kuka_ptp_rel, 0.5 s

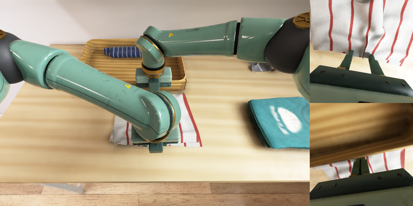R joints 105 5 -109 74 -106 87 -141, 539 3 794, -5 0 -100, 4 -100 0, 3. L joints 100 11 -104 121 102 -98 146, 363 -2 798, 13 -1 -99, 4 -100 1, 46. Torso joints 215. Base. Head 0 54. Camera 194 0 1237, 58 0 -81, 0 -100 0

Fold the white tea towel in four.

R: PTP_REL {A1 -0.02, A2 -0.02, A3 0.00, A4 -0.10, A5 0.03, A6 0.01, A7 -0.09}
R: GRIP(0.0)
L: PTP_REL {A1 -0.86, A2 -0.03, A3 -0.50, A4 -0.57, A5 -1.12, A6 0.32, A7 -0.42}
